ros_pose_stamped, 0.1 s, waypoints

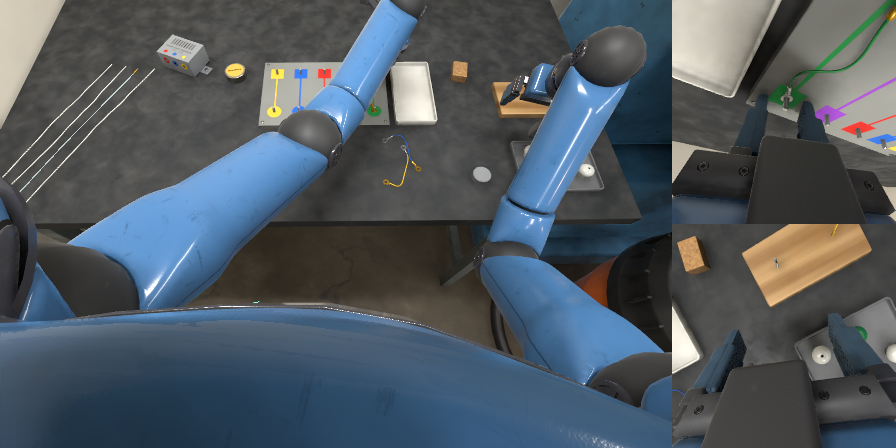R 629 -291 105, 51 -7 -86, -14 -99 0, 94. L 765 43 30, 36 21 -91, -53 85 -1, 36. Camera 89 10 603, 39 7 -92, 17 -98 0
right_pose: {position: {x: 0.6292, y: -0.2910, z: 0.1053}, orientation: {x: 0.962, y: -0.066, z: 0.265, w: 0.018}}
right_gripper: {position: 0.0940}
left_pose: {position: {x: 0.7646, y: 0.0428, z: 0.0304}, orientation: {x: -0.267, y: 0.939, z: 0.055, w: 0.207}}
left_gripper: {position: 0.0357}

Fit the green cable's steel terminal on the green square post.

right_pose: {position: {x: 0.6294, y: -0.2910, z: 0.1052}, orientation: {x: 0.962, y: -0.066, z: 0.265, w: 0.018}}
left_pose: {position: {x: 0.7615, y: 0.0421, z: 0.0430}, orientation: {x: -0.266, y: 0.940, z: 0.059, w: 0.207}}
